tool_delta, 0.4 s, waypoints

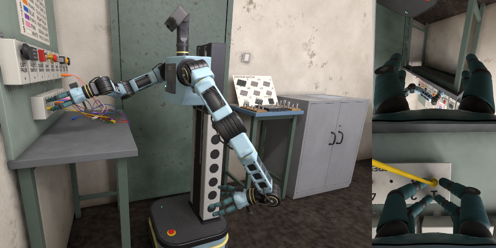R -555 142 882, -89 34 -32, 34 0 -94, 18, tips 19 -18 129, 19 16 129, -19 9 128, -19 -10 129. L 150 527 805, -83 39 41, -39 12 -91, 112, tips 19 66 131, 19 -66 131, -19 -66 131, -19 66 131. Base. Camera 1101, 1 24 97, 100 -2 0

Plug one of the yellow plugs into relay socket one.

R500500500500500500506t500498502i500504501m500511502r500490502 L500500500t500500500r500500500 B500500500
